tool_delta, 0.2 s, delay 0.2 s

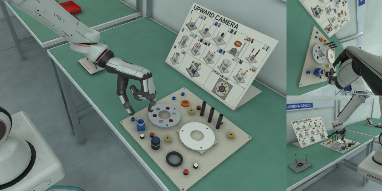R -9 618 604, 18 83 -52, 98 -14 12, 26, tips 21 33 176, 22 99 178, 9 62 105, -14 57 94, -30 56 85. Camera 720, 0 68 73, 100 0 0

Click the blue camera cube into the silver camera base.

R526494529493504499501t500500500i500500500m500500500r500500500l500500500
